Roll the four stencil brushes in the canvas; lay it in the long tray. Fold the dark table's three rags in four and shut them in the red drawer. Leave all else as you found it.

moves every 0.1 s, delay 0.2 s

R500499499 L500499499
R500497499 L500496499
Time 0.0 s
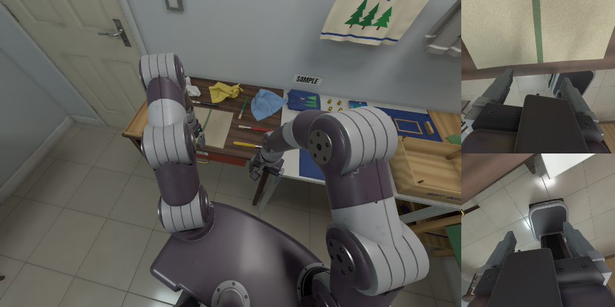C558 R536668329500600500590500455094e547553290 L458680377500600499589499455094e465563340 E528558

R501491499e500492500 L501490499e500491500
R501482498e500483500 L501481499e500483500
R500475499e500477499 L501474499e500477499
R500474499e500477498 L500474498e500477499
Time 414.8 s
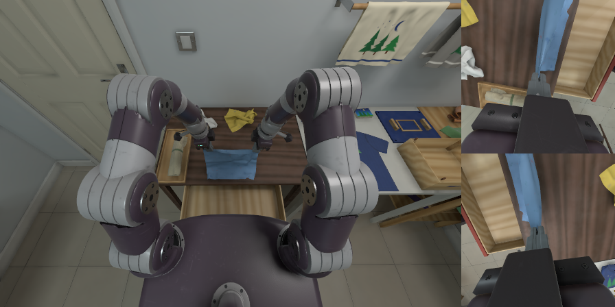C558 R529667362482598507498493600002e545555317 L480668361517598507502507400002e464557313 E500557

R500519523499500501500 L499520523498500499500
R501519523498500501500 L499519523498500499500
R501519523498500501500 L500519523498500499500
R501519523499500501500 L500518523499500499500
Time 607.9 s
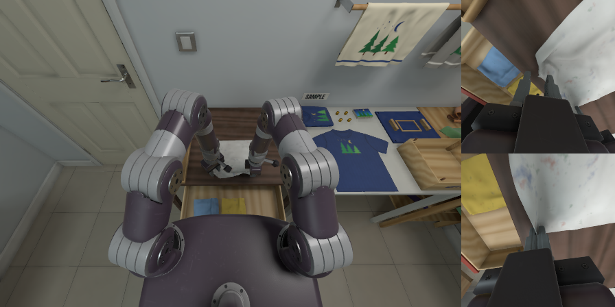C558 R530710352500600499498501600005e535585333 L483700348501600501576499565030e476576327 E500557

L496495499501520500500
L496495498501520500500
L496495498501519499500
L496495498501519499500
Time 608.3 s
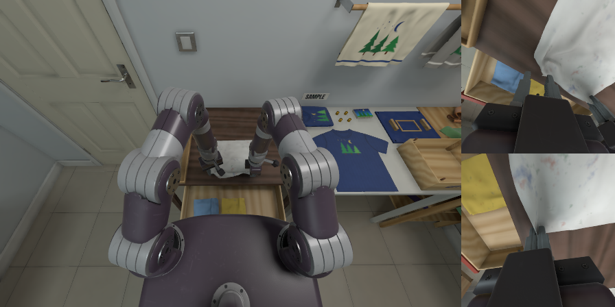C558 R530710352500600499498501600005e535585333 L481698348502600502592498539030e475574326 E500557

L496495498501520500500
L496495499501520500500
L496495498500520500500
L496495499501520500500
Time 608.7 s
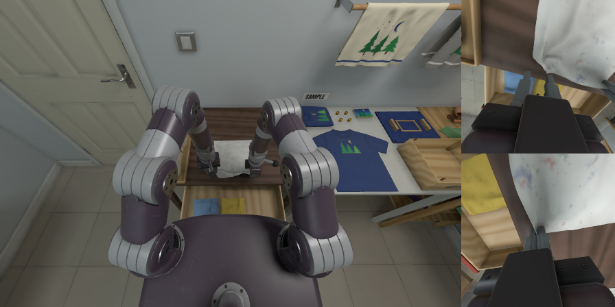C558 R530710352500600499498501600005e535585333 L479696348503600503599496512030e473572325 E500557

L496495499501520500500
L496497499501520500500
L496498500502519499500
L496500500502519499500
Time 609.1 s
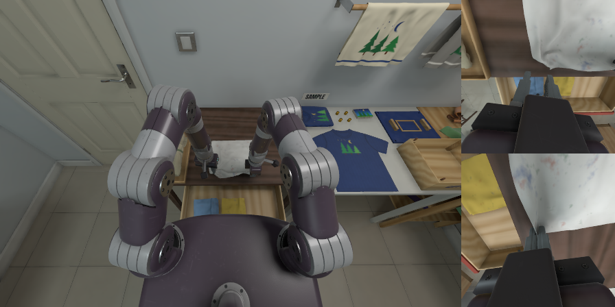C558 R530710352500600499498501600005e535585333 L478694348504600502598496482030e471571324 E500557

L497500501502520498500
L497500501502520498500
L497500501502520498500
L497500501502520499500
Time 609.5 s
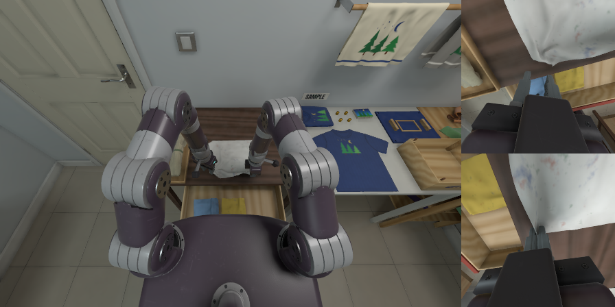C558 R530710352500600499498501600005e535585333 L476694348507600503589495455030e468571323 E500557

L497500501503519499500
L497500501503519498500
L497500501502520498500
L497500502502520498500
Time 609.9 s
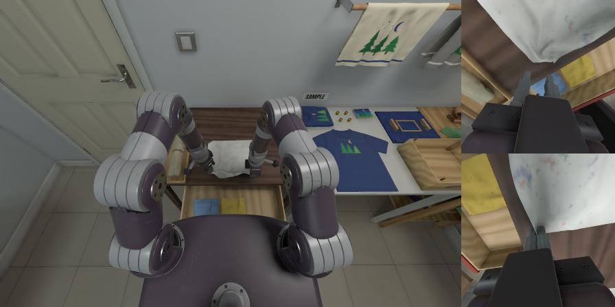C558 R530710352500600499498501600005e535585333 L475695349511599504573495432030e466572321 E500557

L496500501502520498500
L497500501502520498500
L497500501503520499500
L497501500503519499500
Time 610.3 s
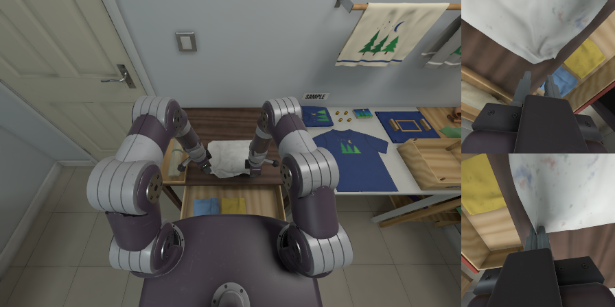C558 R530710352500600499498501600005e535585333 L474695350515599503550495413030e463574319 E500557

L497501500502519498500
L497500501502518498500
L497500501502517498500
L498500500502513499500
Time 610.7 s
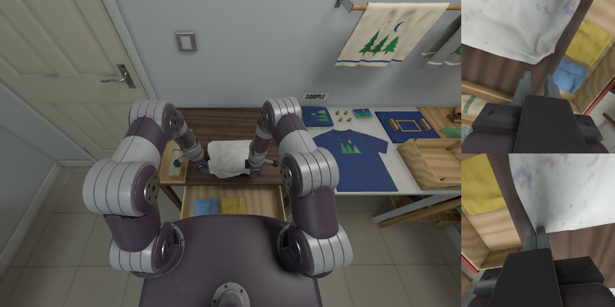C558 R530710352500600499498501600005e535585333 L473696350519598502523497403030e461576319 E500557

L499500500501509500500
L499499499501505500500
L500499499
hold
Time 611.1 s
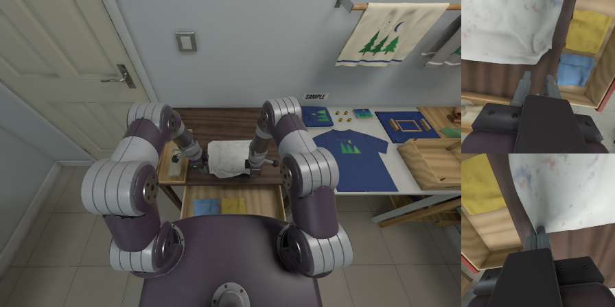C558 R530710352500600499498501600005e535585333 L472696351520598500503499400030e459578319 E500557

hold
L503501504
L507503509500500501494
L512506516
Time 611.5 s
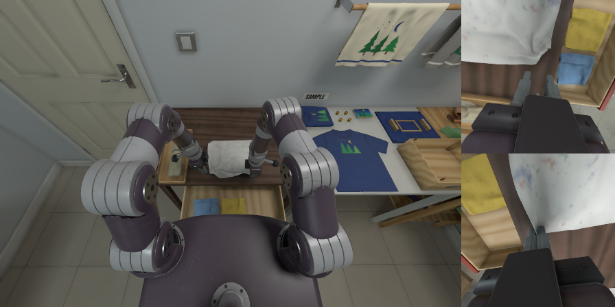C558 R530710352500600499498501600005e535585333 L472696351521598500502500400030e459578318 E500557

L516509523500500502492
L519511528500500503500
L521511530500500503493
L520512529501500502500
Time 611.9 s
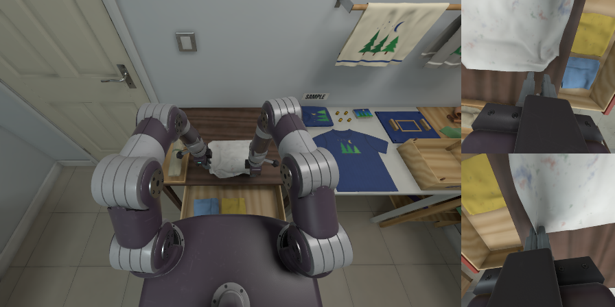C558 R530710352500600499498501600005e535585333 L476699358519598499502499400017e462582323 E500557

L518512526501500502500
L513513519
L509513513501499501500
L504513506
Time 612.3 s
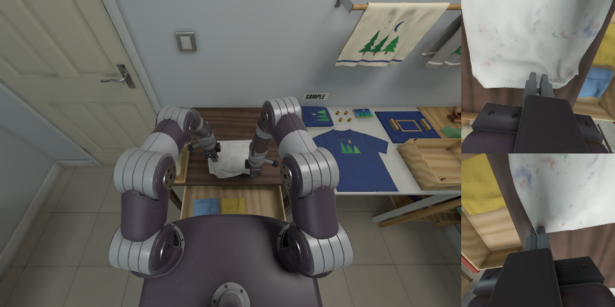C558 R530710352500600499498501600005e535585333 L483704370515599499501498400010e468592329 E500557

L502512502
L500509500
L500505500
hold
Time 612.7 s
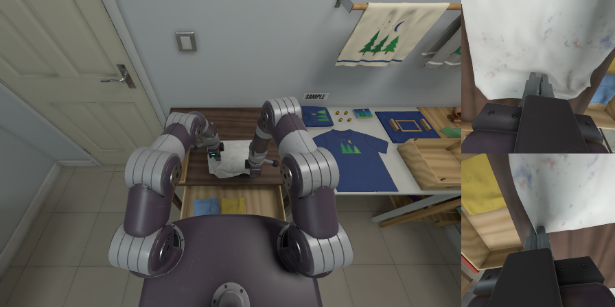C558 R530710352500600499498501600005e535585333 L486710374514599499502499400010e470599331 E500557

L500500499500500500497
hold
hold
L500499499501500500505
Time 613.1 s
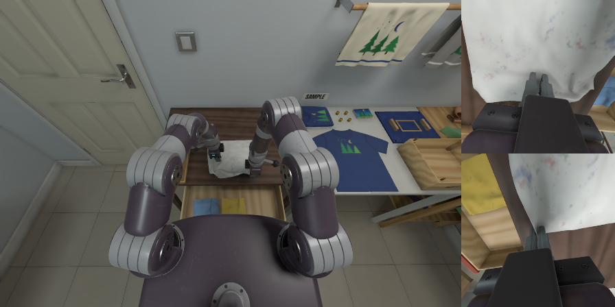C558 R530710352500600499498501600005e535585333 L486712374514599499502499400010e470600331 E500557

hold
hold
hold
hold
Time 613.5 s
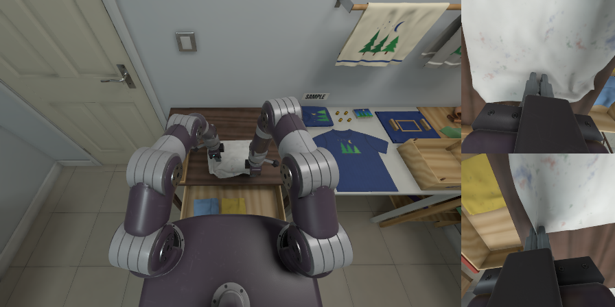C558 R530710352500600499498501600005e535585333 L486712374514599500502500400009e470600331 E500557

hold
L500498499
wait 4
L500500500
L500501500
L500501499
